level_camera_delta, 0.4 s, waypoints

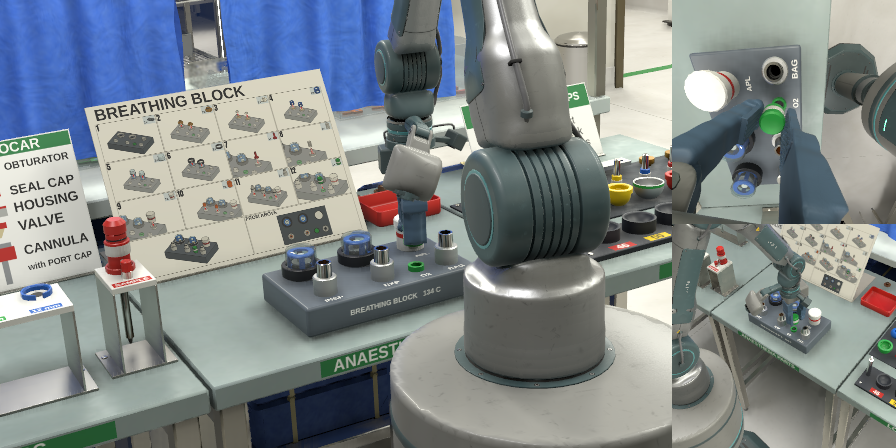R 77 568 1512, 0 100 -1, 10 -1 -99, 27. Base. Camera 673, -2 34 94, 100 6 0

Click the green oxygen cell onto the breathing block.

R502516496500499500473 B500500500
